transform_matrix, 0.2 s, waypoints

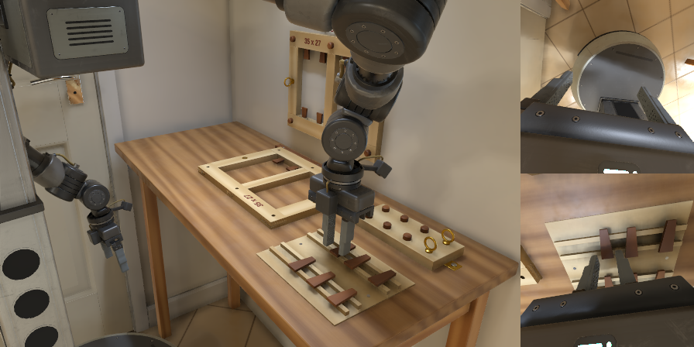R 334 -460 835, 0 0 -100, -3 -100 0, 28. L 140 172 540, 11 -15 -98, 0 -99 15, 110. Base. Camera -198 -891 1270, 58 71 -41, 77 -63 0
right matrix: 1.000 -0.027 -0.001 0.334 -0.027 -1.000 0.001 -0.460 -0.001 0.000 -1.000 0.835; gripper: 0.028
left matrix: 0.994 -0.002 0.108 0.140 0.013 -0.989 -0.145 0.172 0.107 0.146 -0.983 0.540; gripper: 0.110
base: 0.000 0.000 0.000

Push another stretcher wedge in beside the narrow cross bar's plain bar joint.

right matrix: 1.000 -0.027 0.001 0.334 -0.027 -1.000 0.000 -0.460 0.001 0.000 -1.000 0.824
left matrix: 0.994 -0.002 0.108 0.139 0.013 -0.989 -0.145 0.172 0.108 0.146 -0.983 0.540
